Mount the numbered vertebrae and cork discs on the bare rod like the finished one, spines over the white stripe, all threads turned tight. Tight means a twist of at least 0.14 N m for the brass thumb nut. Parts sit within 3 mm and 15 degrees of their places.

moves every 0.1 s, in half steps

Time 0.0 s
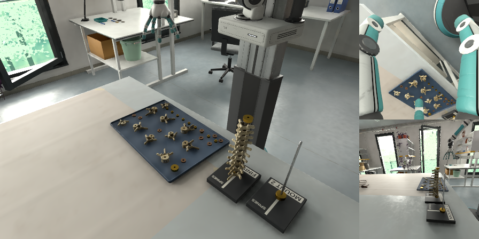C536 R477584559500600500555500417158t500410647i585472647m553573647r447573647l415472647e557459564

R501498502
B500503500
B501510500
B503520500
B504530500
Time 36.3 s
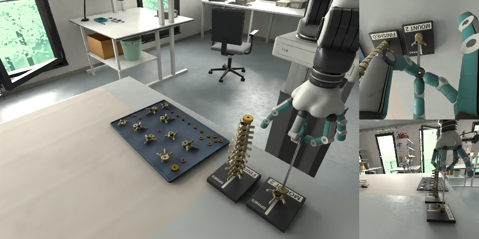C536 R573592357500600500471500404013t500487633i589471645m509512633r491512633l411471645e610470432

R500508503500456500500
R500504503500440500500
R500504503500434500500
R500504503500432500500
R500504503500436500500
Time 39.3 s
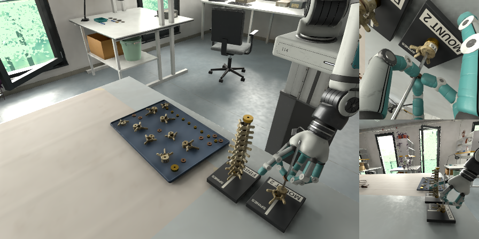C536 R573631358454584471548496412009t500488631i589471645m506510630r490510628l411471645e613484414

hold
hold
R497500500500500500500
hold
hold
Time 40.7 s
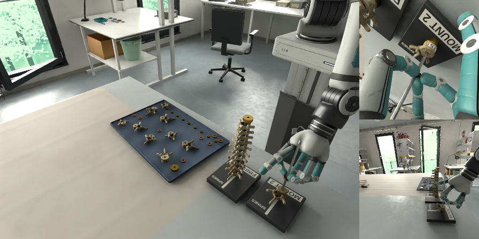C536 R573630358455584471548495413008t500488632i589471645m506508630r490510630l411471645e613483414

hold
Rt500503498r503498499
Rt500501499r501499500
Rt500499500r500501500
Rm501501500
Rt500499500r499501500
Rt500499500m501502500r499502500
Rt500496500m502503501r498503501
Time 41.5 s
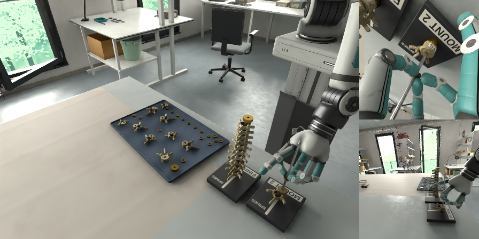C536 R573631358455584471548495412011t500486632i589471645m507509629r489510630l411471645e613484414

Rt500495500m503504500r497504500
Rt500495500i509497495m503504501r499504501l491497495
Ri515495491m503504502r500503502l485495491
Ri516495490r501502502l484495490
R498496501i515495490m502503502l485495490
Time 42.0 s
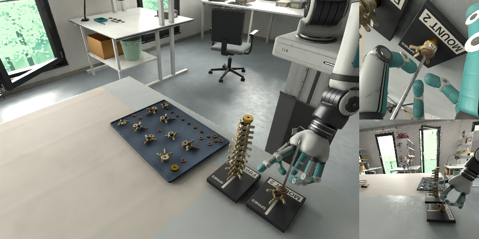C536 R573630358455584471548495412022t500481632i601467638m510514631r488515632l399467638e613484414

R494492500503502500500i510497492l490497492
R494470500i507498494l493498494
R498448501
R500438503502500496500i503499498l497499498
R500442506505500491500
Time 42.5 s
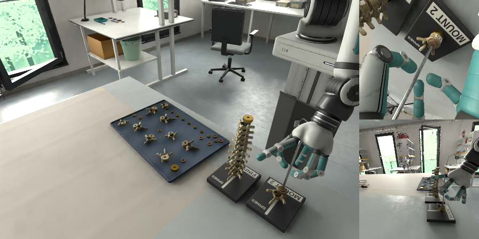C536 R572623357455585472547497412023t500481632i611464630m511516632r488516632l389464630e614477420

R498458504510500487500
R498478501510500484500
R498490501510500484500
R498492501510500484500
R498490501511500483500
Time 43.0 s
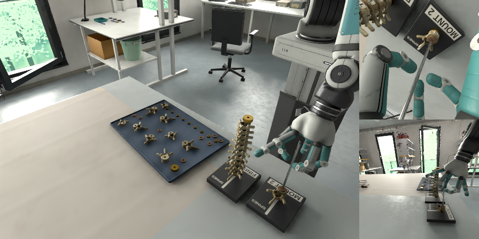C536 R572615358468593480547498412023t500481632i613464629m511516632r488516632l387464629e613474425

R500490503511500483500
R500490503512500480500
R500488503515500474500
R498486501517500470500
R498484501517500470500
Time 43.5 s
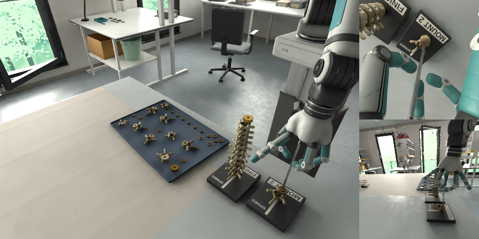C536 R572613358488599493546499411023t500481632i613464629m511516632r488516632l387464629e608475425

R500486500515498474500
hold
R503496503502500496500
hold
hold
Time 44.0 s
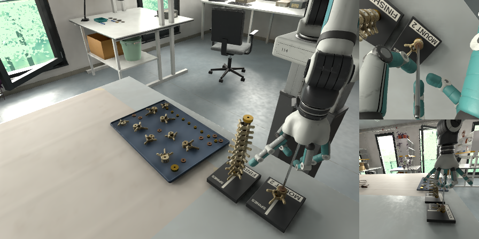C536 R573611358500600500547500411023t500481632i613464629m511516632r488516632l387464629e605477424

Rt500498502m501501502r499502502
Rt500486510m508511510r492511510
Rt500464517m523531517r478531517
R500498503t500441514m535548514r466548514
Rt500446505m534546505r467546505
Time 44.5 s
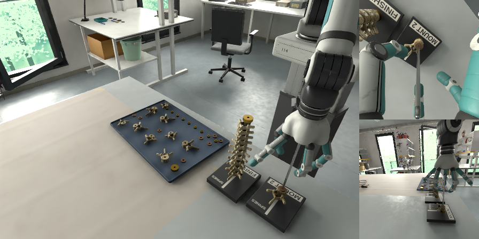C536 R573611358500600500546500411087t500448649i613464629m530541649r470541649l387464629e605478424

Rt500463498r478531498
Rt500483496m511515496r489515496
hold
hold
Rt500499500
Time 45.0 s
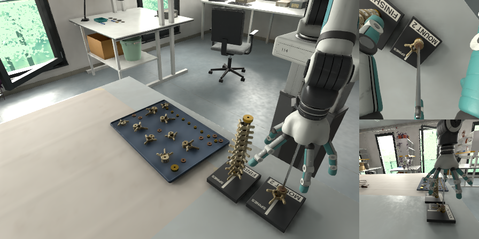C536 R572611358500600500546500411158t500410646i613464629m553573647r447572647l387464629e605478424

Rt500502500m499500500r501500500
R501488504t500509500m498497500r503497500
R501472504t500513500m496494500r504494500
R500456503t500511500m494492500r506492500
R500446503t500508500m494491500r506491500
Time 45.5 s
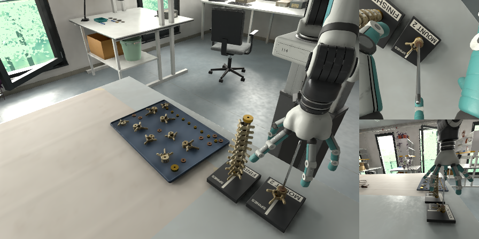C536 R572608358500600500546500411149t500420647i613464629m550568647r451568647l387464629e606475426

R501438502t500506500m494491500r506491500
R501430502t500505500m494491500r506491500
R497424505t500504500m494491500r506491500
R492422509500498500500t500505500m493491500r507491500
R471442519500492500500t500506500m493491500r507491500
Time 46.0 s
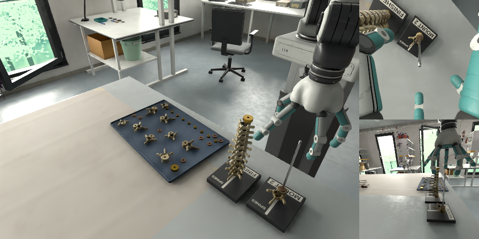C536 R572590358500600500547500412122t500429647i613464629m540555647r460555647l387464629e610468435

R444472529500484500500t500507500m493491500r507491500
R427492538500480500500t500508500m493491500r507491500
R424498540500478500500t500508500m493491500r507491500
R424500540500478500500t500508500m493491500r507490500
R427498540501480502500t500508500m493490500r507490500
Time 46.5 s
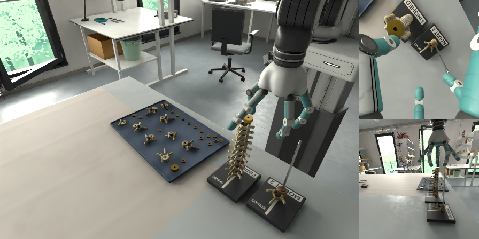C536 R553584367501600500562499422090t500441647i613464629m530541647r471541647l387464629e604468438

R427498540501480502500t500508500m493490500r507490500
R427500540500480500500t500510500m493490500r507490500
R426500539500480500500t500511500m493490500r507490500
R426498539500478503500t500511500m496495500r503495500
R426498539500478503500t500511500m496495500r504495500
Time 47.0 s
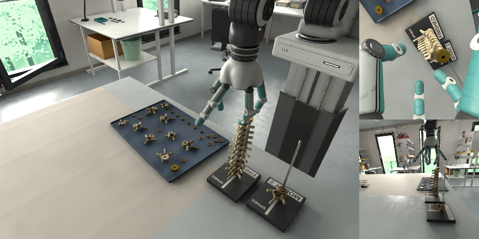C536 R535584376501600500575500434061t500454647i613464629m521528647r480528647l387464629e595471440

R427498540500480500500t500511500
R428508539500480500500t500509499m499498499r501499499
R430524538500482500500t500507497i498501502m495493497r505493497l502500502
R439542533500484500500t500501500i500499500m499499500r500499500l500499500
R449556527500486503500t500502501i500500499l500500499
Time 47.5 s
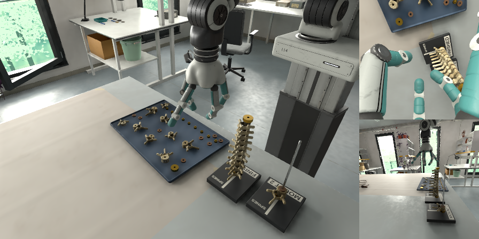C536 R514590386501600500587499450041t500469645i612464630m516522646r484522646l388463630e584478441

R457564523500488503500t500504499i499500501m498498499r501498499l501500500
R460566523498488501500t500499500i500501500m501501500r499501500l500501500
R458566525498488501500t500501500i501500499l498500498
R458568525500488500500l498499498
R458568525501488502500t500501501i503499497l498499498
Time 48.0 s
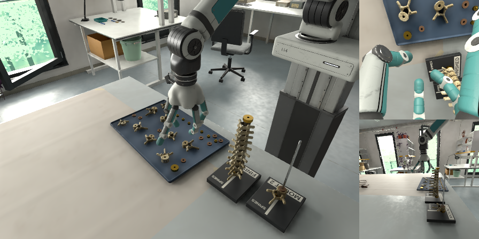C536 R502608392501600500592499461043t500470646i610465632m517524646r483523646l391465633e573489439

R460566523500488503500i504498496
R460564523498490501500l496499496
R461564525500490500500
R463560521500490500500i501500499
R466554518498490501500l498499498
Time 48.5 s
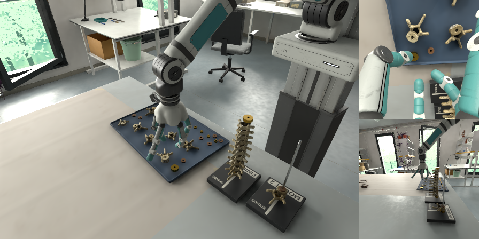C536 R490626398501600500596499471043t500470647i612463630m517524646r483524646l391465633e563504439

R473544515498492501500
R479536515500494503500
R482528513500494503500i502499498l496499496
R486524509500496500500
R492514506500498500500
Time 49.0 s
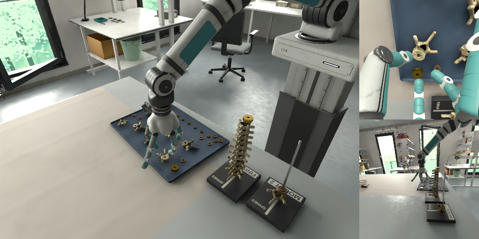C536 R485636401500600500597500476043t500470647i611464631m517524646r483524646l392465633e558514439

Ri501500499
hold
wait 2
Ri502499498
hold
R500498500
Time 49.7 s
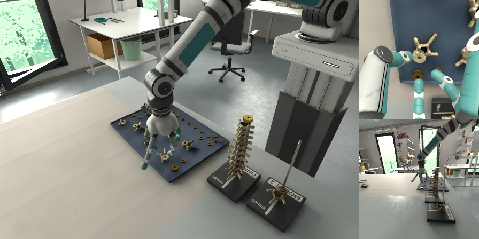C536 R484637401500600500597500477043t500470647i612464630m517524646r483524646l391465633e557514439

Ri501500499
hold
hold
R503518503t500503500m499499500r501499500
R503538503t500502499
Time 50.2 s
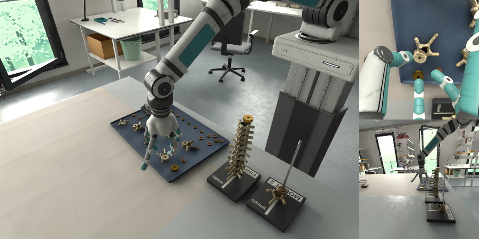C536 R484639401500600500597500477043t500470647i611464631m517524646r483524646l391465633e557516439

R501546502t500508497i499500500m496494498r504495498l497499498
R500540500t500502500i502499498m499498500r501499500l496499496
R501532502t500503499i501499498m498498499r502498499
R503524503t500508497i500500499m496494497r504494497l501500501
Rt500498501i502499497m501501501r499501501l498499498
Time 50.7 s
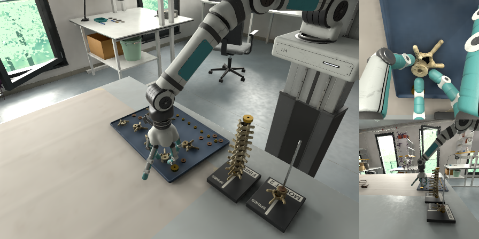C536 R484649401500600500597500477034t500475645i610464632m515521646r485521645l389464630e555523438

Rt500502500i502499498m499498500r501498500l501500501
R501498502t500506497i502500499m496495497r503495498l503501502
Rt500518490i499501501m490486492r510487492l504502504
Rt500520488i496502503m489485490r511485490l505502504
Rt500512494i494502505m493489494r506492495l505502504
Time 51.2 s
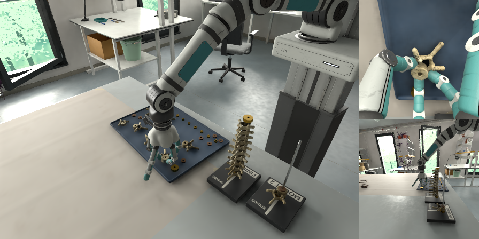C536 R484650401500600500597500477023t500481643i607466635m512517644r489515643l394466636e555524438

Rt500510495i494502505m494490495r505494496l505501504
Ri494502504r505494497l506502504
Ri496501503l504501503
hold
Ri497501502r505494496l498499499
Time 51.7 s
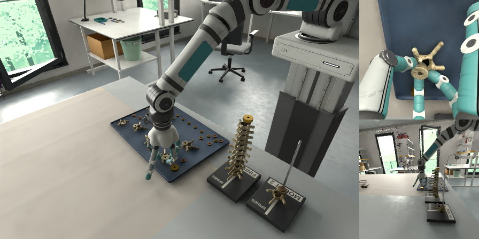C536 R484650401500600500597500477024t500481644i600468640m512517645r488515644l403468642e555524438

Ri499500500
R500492503
R503484503t500510495i499500500
R512470498i496501502
R520456493i494502503
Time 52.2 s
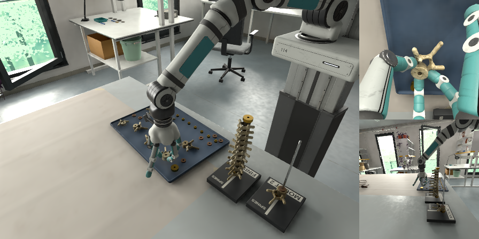C536 R485647401500600500597500477024t500481644i597468641m512517645r489515644l402468641e556521438

R528440490500504500500
R537430488500510500500i495502502m494490494
R545422485500528500500i496502502
R551418483499548498500t500511494m494489494r506493496
R551420480499560498500
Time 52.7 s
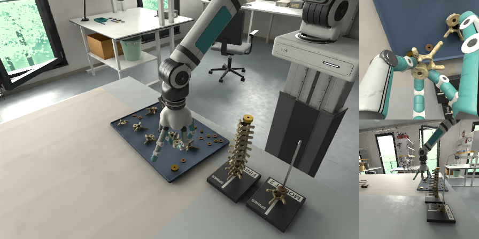C536 R496626396500600499588500452023t500481644i590471645m513517644r489515644l402468641e564502438

R550426482502566499500t500514492m492487492r507492494
R550428482502568499500t500516490m491486491r508490493
R548428483499570498500t500517489m490485490r508489492
R550428482499568498500t500518489
R550428484500568500500t500517490m489484490r508489492
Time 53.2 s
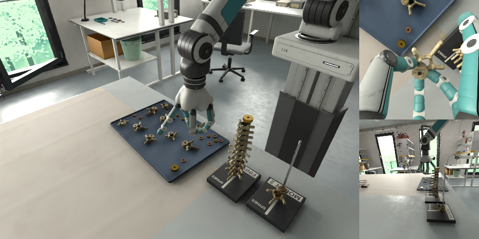C536 R510606390499600500541500409023t500481643i589471645m513517644r489515643l402468641e576486439

R550428482502568499500
R548428483500568497500
R548428483499568498500
R550432484500570500500
R553442482500568500500
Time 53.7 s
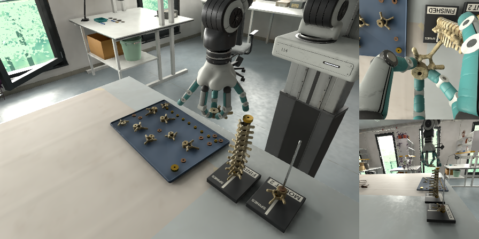C536 R522589385499600500484500401023t500481644i589471645m513516645r489515643l402468641e589474442

R553456482499568498500
R554474481499568498500
R556488479500568500500
R559498480500568500500
R559500480499570498500
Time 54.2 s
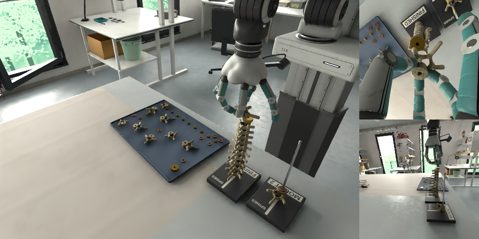C536 R539584378499600500424500435023t500481644i589471645m513516645r489515643l402468641e598468442

R559502480499570498500
R559502480499568498500
R559502480500568500500
R560502481500568500500
R560502478499568498500
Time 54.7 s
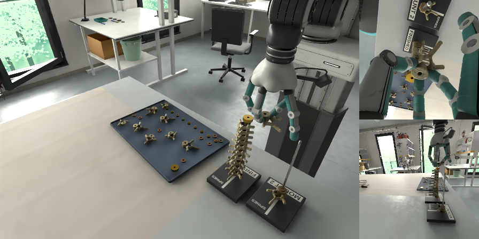C536 R555585372500600501400500494023t500481644i589471645m513516645r489515643l402468641e605466441

R559502480499568498500
R557502481500566500500
R553500482500562500500
R547500484499554498500
R539500488499546498500
